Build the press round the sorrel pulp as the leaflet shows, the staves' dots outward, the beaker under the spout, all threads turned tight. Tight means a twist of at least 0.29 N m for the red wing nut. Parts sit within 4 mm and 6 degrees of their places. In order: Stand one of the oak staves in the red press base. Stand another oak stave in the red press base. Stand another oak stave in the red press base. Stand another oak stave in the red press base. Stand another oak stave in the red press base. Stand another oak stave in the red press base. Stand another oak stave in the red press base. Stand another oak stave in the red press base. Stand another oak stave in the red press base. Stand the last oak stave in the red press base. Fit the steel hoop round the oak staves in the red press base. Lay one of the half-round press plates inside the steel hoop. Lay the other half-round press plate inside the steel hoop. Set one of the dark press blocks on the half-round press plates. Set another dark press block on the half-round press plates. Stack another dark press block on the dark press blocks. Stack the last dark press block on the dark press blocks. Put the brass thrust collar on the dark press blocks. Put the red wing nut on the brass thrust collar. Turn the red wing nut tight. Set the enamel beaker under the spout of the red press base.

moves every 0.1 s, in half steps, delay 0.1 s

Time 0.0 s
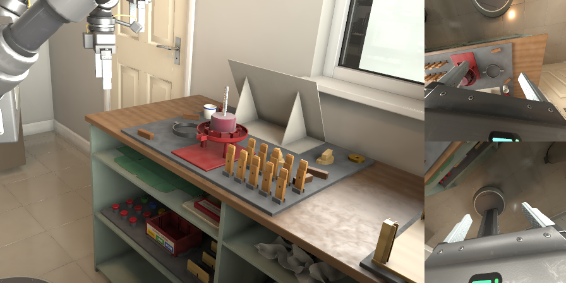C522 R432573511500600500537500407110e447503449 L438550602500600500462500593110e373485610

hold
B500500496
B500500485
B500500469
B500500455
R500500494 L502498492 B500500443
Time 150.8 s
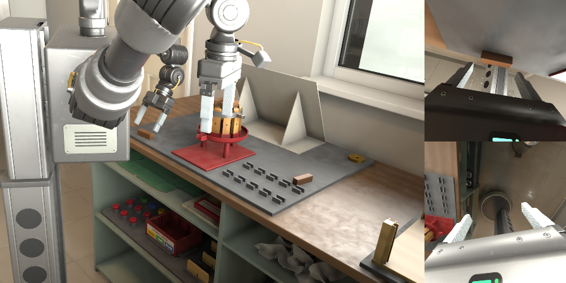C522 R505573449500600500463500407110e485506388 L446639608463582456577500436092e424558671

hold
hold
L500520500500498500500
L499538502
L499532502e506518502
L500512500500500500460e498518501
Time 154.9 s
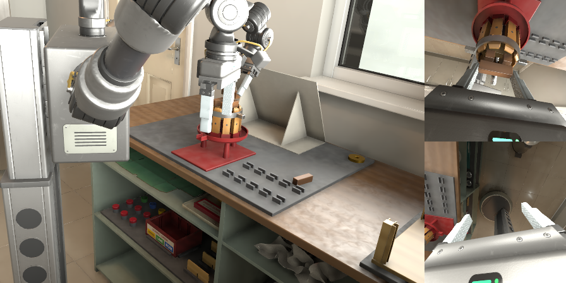C522 R505573449500600500463500407110e485506388 L520595591459582459571500429069e483519626

L495514496
L498512499
L500508500
hold
hold
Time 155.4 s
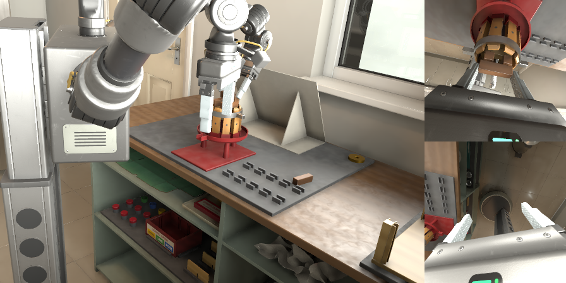C522 R505573449500600500463500407110e485506388 L519597590460582459571500429069e483520627

hold
L500500500500500500500
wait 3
L500500500500500500510
L500500500500500500509
hold
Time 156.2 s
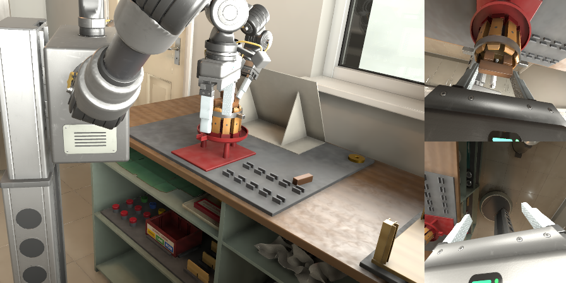C522 R505573449500600500463500407110e485506388 L519597590460582459571500429069e483520627

hold
hold
L499478502
L500450500
L504418493503500497500
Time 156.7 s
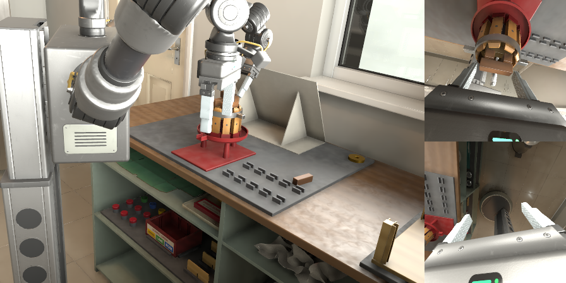C522 R505573449500600500463500407110e485506388 L519592590460582459571500429078e482517625

L510402486506500493464
L532440464515504484500
L558508438526506475500
L573558430530506469500
L577578431531506467500
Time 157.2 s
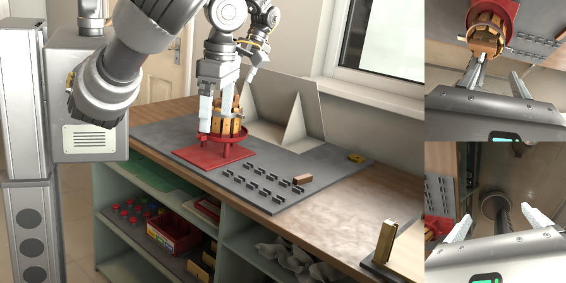C522 R505573449500600500463500407110e485506388 L530585579474593476568500427048e485510612

L573584430529506465500
L571584430527506464500
L569582429527506464500
L571582430527506464500e542532408
L573580430527506464500
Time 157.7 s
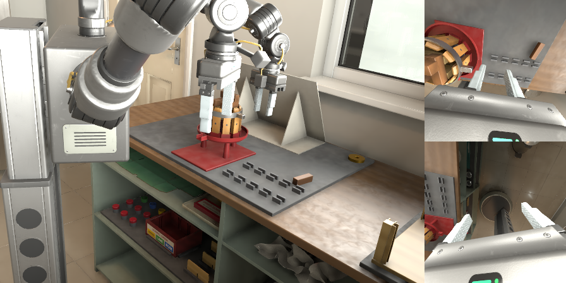C522 R505573449500600500463500407110e485506388 L549607561503600503564501423042e497519593

L573580430528506462500
L571580430526506462500e539574397
L571578430526508462500e536596402
L571576431525508464500e527606397
L565572436523506465500e515606396
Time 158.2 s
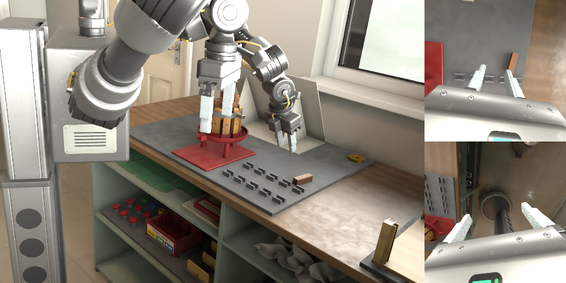C522 R505573449500600500463500407110e485506388 L569628542535590525559500419042e507540565

L548560452519504472500e505594422
L528550471512502483500e503580457
L512534489505502491500e505554485
L504520499
hold
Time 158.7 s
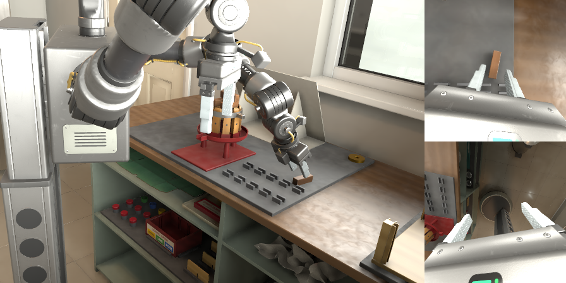C522 R505573449500600500463500407110e485506388 L576639535547582533557500418042e508556553

hold
hold
L498522501
L497540503
L499534502e502534507
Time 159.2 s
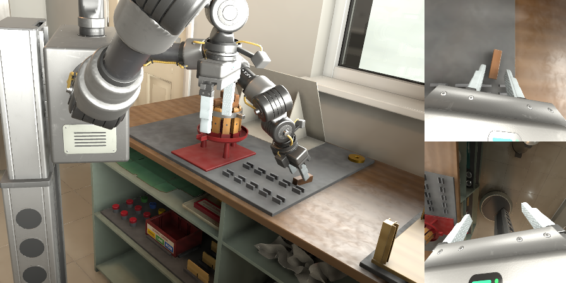C522 R505573449500600500463500407110e485506388 L576644535547582533557500418042e508560554

L500514500500500500460e503524505
L499504502500500500460
L498500499500502500463
hold
L499494502
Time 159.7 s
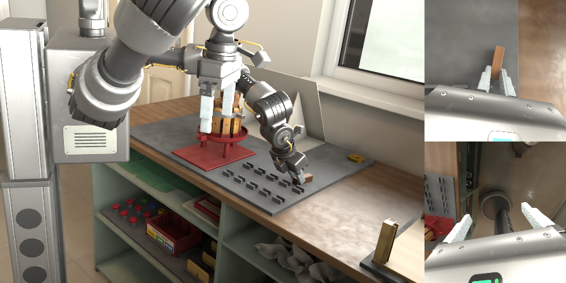C522 R505573449500600500463500407110e485506388 L576645535548582532556500417019e508563555

L494472507500504500500
L483450514500510500500
L462434530500522500500
L444428548500534500500
L431422556500542500500e487400634
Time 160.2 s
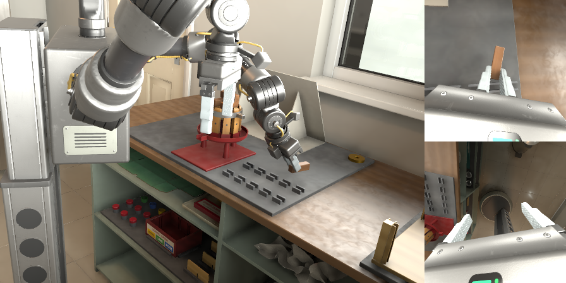C522 R505573448500600501463500407110e485506388 L570634539552581527546500411019e509553565

L423420562499546502500e467388632
L418418563499548502500e451396636
L417418561501548502500e440422643
L416416563501548502500e431450655
L418420565499548502500e416464654
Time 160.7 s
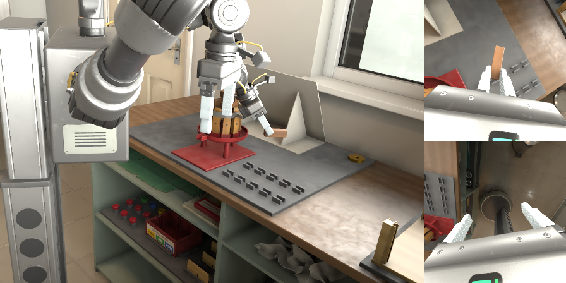C522 R505573449500600501463500407110e485506388 L549612555558581503504500400019e500527601

L420418566499548502500
L416418563499550502500
L417418561499550502500
L417416561499548502500
L415418562501550502500
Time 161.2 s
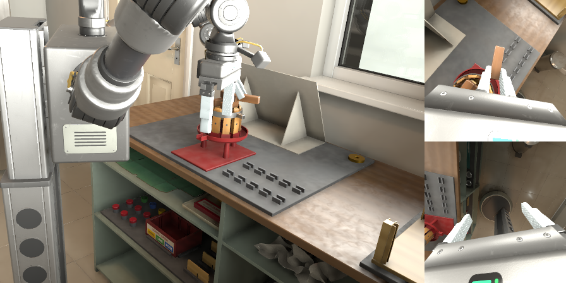C522 R505573449500600500463500407110e485506388 L525588574552582475457500410019e465521646

L411422565500550500500e357520587
L425472555500544500500
L446542540499532502500
L473578521499518502500
L493578508
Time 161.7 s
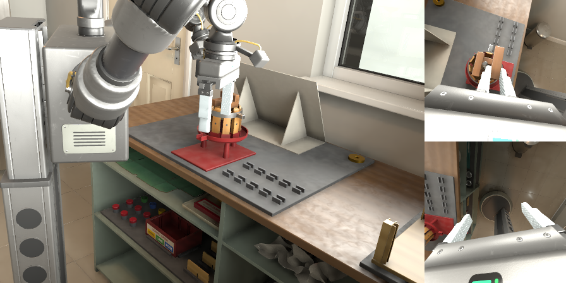C522 R505572449500600500463500407110e485506388 L508587586541582460430500429019e441533663

L499554502
L498526499
L498508499
L498502499
hold
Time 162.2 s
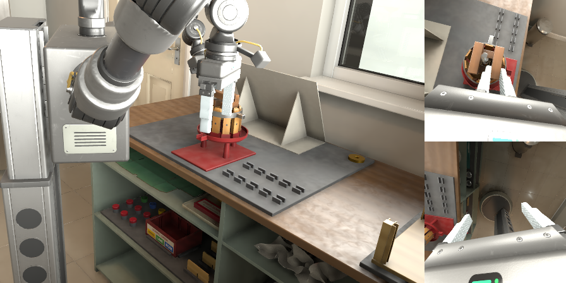C522 R505573449500600500463500407110e485506388 L508595586541582459429500429019e442537664

hold
L500500500
hold
L500500500
L506504502
L511508505499502502500
L509512505
